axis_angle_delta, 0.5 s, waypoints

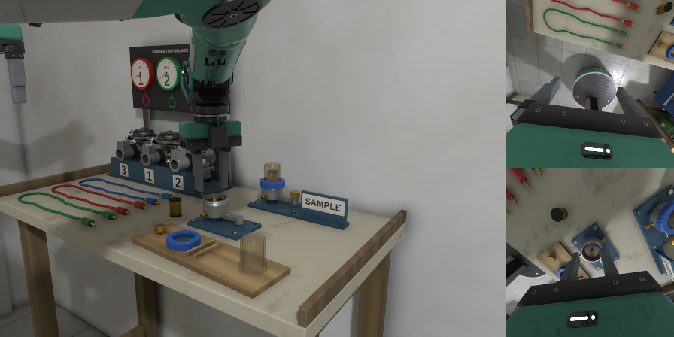R 727 -152 85, -1 0 -100, 87 -50 -1, 40. L 511 156 254, -1 -1 -100, 0 -100 1, 110. Camera 139 -613 296, 82 51 -24, 53 -85 0

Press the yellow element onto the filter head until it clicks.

right position: -0.4 8.6 0.0; rotation: -0.02 0.06 1.00 0.9
left position: 0.0 0.1 0.0
